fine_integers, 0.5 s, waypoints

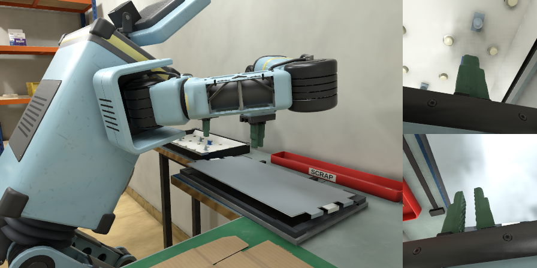R 450 -243 108, 0 0 -100, -100 7 0, 14. L 563 149 58, 0 0 -100, 100 -7 0, 0. Base. Camera -221 -806 332, 61 77 -22, 78 -62 -2
44959,-24329,10773,21398,-22938,-3,1400,56321,14871,5755,22952,21427,-17,0,0,0,0

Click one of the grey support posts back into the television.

44950,-24297,10809,21394,-22936,4,1400,56640,19415,6191,22970,21430,-47,22,10,-2,-2
